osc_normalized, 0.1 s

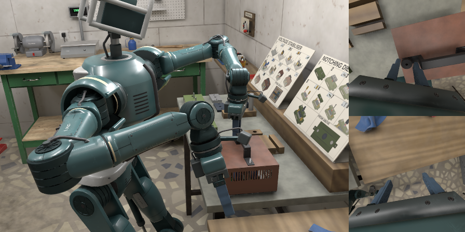R 443 -354 1053, 33 -10 -94, 31 -93 21, 80. L 409 139 992, 0 0 -100, -6 -100 0, 34. Base. Camera 534 -975 1524, -28 88 -38, 96 29 -4

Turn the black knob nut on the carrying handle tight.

[0.000, 0.000, 0.000, 0.000, 0.000, 0.000, -0.45, -0.002, 0.001, -0.010, -0.005, 0.003, 0.353, 0.38, 0.000, 0.000, 0.000]
